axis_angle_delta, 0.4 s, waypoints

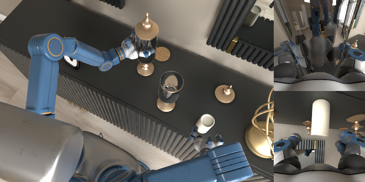R 414 -362 961, 80 17 -57, -22 98 0, 84, tips 0 -54 116, 15 52 118, -15 52 118. L 651 82 1093, 83 -56 0, -56 -83 0, 95, tips 0 58 117, 15 -60 118, -15 -60 118. Camera 40 -218 2052, 35 20 -91, 47 -88 -1

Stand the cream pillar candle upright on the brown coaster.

right position: 2.8 0.7 -1.9; gripper: 8.4; thumb: 0.0 0.0 0.0; index: 0.0 0.1 0.0; middle: 0.0 0.1 0.0
left position: -0.1 1.2 0.9; gripper: 8.0; thumb: 0.0 -2.6 -0.1; index: 0.0 2.4 0.0; middle: 0.0 2.4 0.0
